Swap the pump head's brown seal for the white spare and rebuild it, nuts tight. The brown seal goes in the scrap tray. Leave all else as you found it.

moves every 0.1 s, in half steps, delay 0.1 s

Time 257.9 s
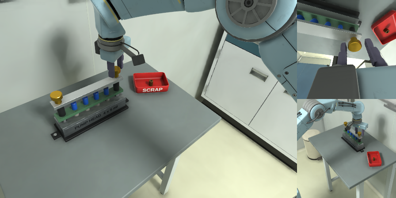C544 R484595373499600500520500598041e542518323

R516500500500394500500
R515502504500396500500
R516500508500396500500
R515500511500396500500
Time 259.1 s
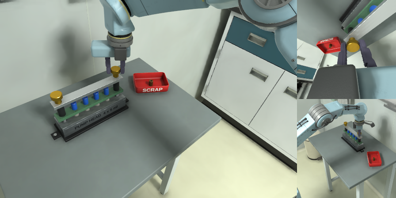C544 R488595378499600500401499487028e552521333

hold
R500502500500500500490
hold
hold
hold
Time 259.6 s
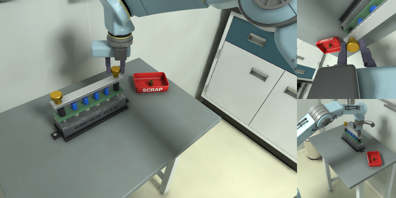C544 R488595378499600501401499486028e552521333

hold
R500502498500528500500
R501502494500556500500
R498502492500578500500
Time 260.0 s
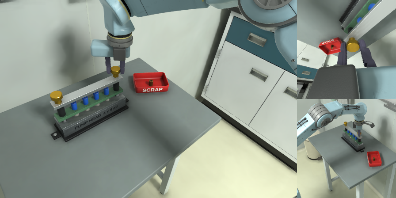C544 R488595378499600501400499507028e552520332

R498502490500592500500
R493502489500600500500
R494502491500604500500
R490502492500604500500
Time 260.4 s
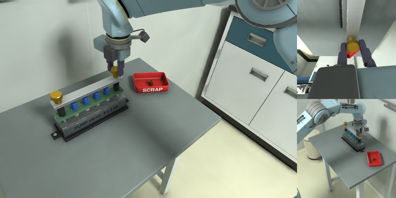C544 R487595375499600500431499572028e548518328

R490502494500604500500
R489502497500606500500
R487502499500604500500
R488502501500604500500
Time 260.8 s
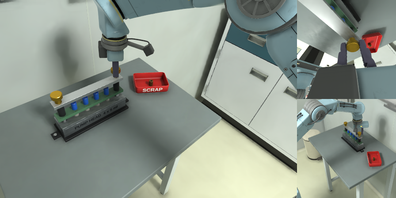C544 R484595374499600500503500600028e543518324

R488502503500606500500
R489502507500604500500
R492502508500604500500
R492502510500606500500
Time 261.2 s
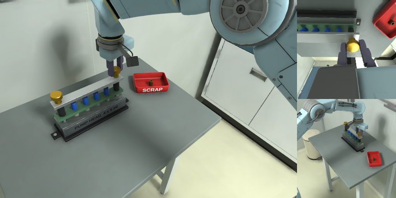C544 R482595376499600500573501568028e538521321

R494502510500606500500
R497502511500604500500
R499502513500606500500
R503502512500606500500
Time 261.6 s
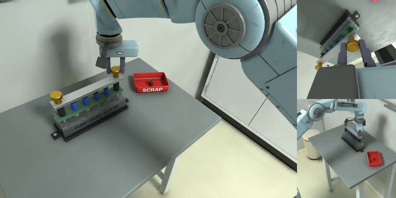C544 R481595378499600500600501496028e534524319

R505502511500604500500
R507502511500604500500
R508500508500604500500
R510500506500604500500
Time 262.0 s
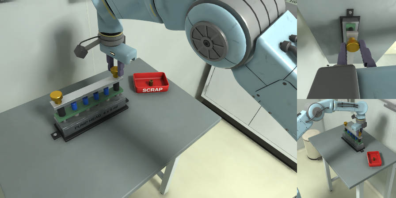C544 R482595381499600500567500426028e531527317

R512500505500604500500
R511500503500606500500
R513500501500604500500
R512500497500604500500
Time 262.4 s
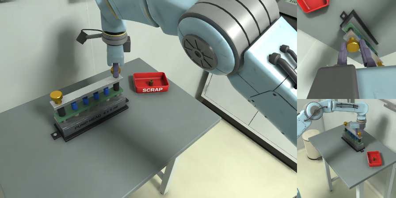C544 R485596381499600500504500400028e529528315

R511500495500604500500
R509500496500588500500
R507500494500570500513
R503500497500542500500
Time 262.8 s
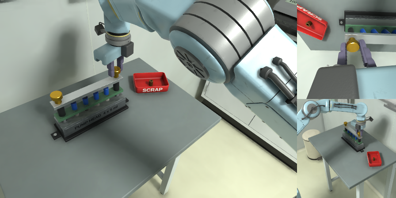C544 R487596381499600500434500425031e525528310

hold
hold
hold
hold
R499500504500474500500
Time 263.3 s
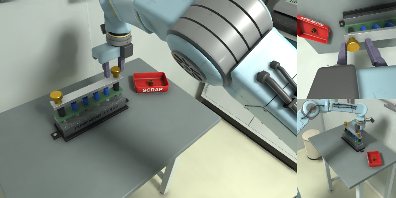C544 R487596380499600500429499429041e525528310

R498502511500444500500
R493500512500420500500
R487500507500404500500
R484500502500396500500
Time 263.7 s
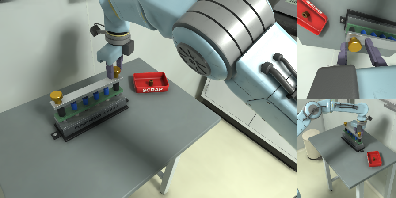C544 R486596382499600500477500403041e528528314

R484500500500394500500
R485500497500396500500
R484500494500394500500
R487500491500396500500
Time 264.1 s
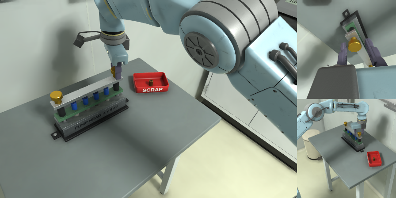C544 R482596382499600500554500416041e530528318

R489500488500396500500
R492500485500394500500
R494500483500394500500
R498500484500396500500
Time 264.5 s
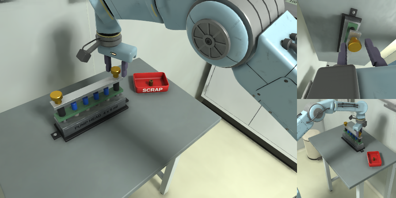C544 R480596379499600500598501480041e533526319

R500500484500398498500
R503500485500396500500
R507500486500396500500
R511500487500394500500
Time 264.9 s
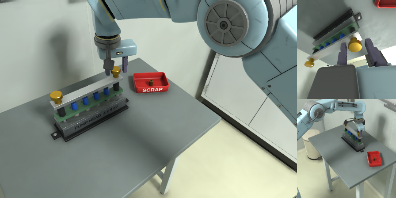C544 R481595376499600500583501555041e537522320

R511500487500396500500
R514498490500396500500
R517500496500396500500
R516502498500396500500
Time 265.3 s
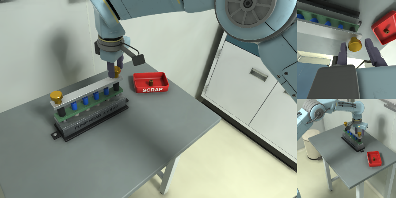C544 R484595373499600500519500598041e542518323

R516500500500394500500
R515498504500398500500
R516500508500396500500
R513502511500394500500
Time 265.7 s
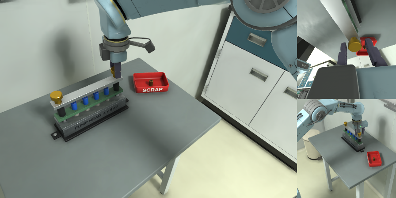C544 R487595374500600500443500582041e548517327

R511500512500396500500
R506500515500398500500
R501500514500402500481
R497500513500412500500
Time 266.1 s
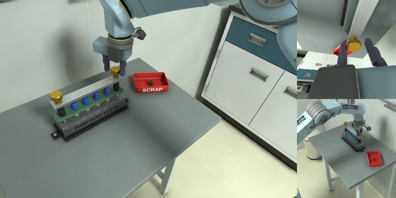C544 R489595377500600501402499519039e552519332

R496500509500432500500
R497500505498462500500
R499500502498486500500
R500500500500498500500
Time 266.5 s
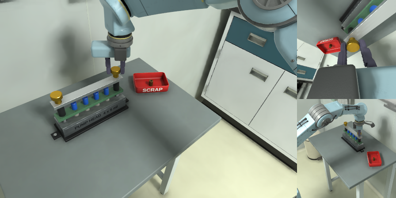C544 R488595378499600500401499487029e552521333

R500500500500500500490
hold
hold
hold
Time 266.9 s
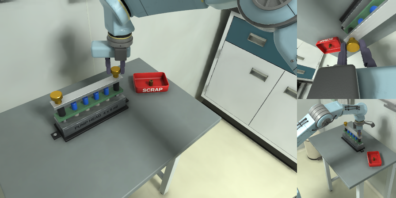C544 R488595378499600500401499486028e552521333

hold
R500500498500528500500
R501502494500556500500
R498502490500578500500
R498500490500592500500
